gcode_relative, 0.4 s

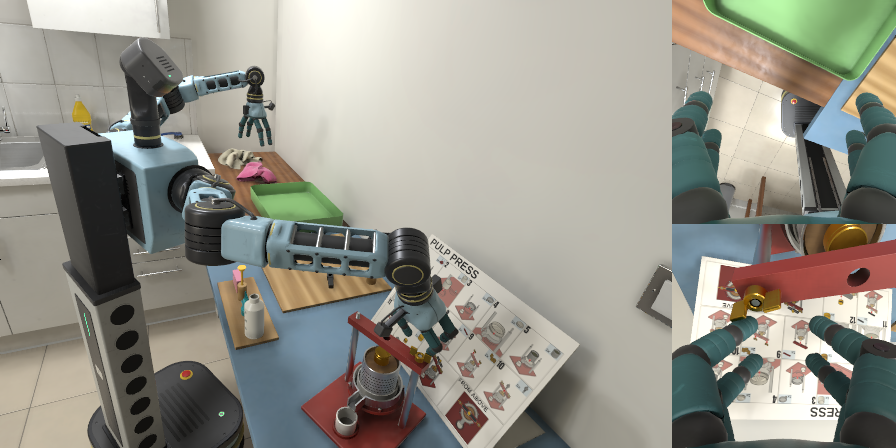R 192 -753 1027, 44 -10 -89, 22 98 0, 40, tips 19 -28 131, 19 28 131, -19 28 131, -19 -27 131. L 537 199 1131, 0 0 -100, 0 -100 0, 112, tips 19 66 131, 19 -66 131, -19 -66 131, -19 66 131. Base. Camera -354 -947 1508, 70 56 -45, 66 -75 10

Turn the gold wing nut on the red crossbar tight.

T1 G91 G1 X-3.9 Y-2.7 Z-0.4 A0.0 B0.0 C0.0 S42.7
T1 M100 (thumb) -1.0 -0.5 0.1
T2 G91 G1 X0.1 Y-0.3 Z0.0
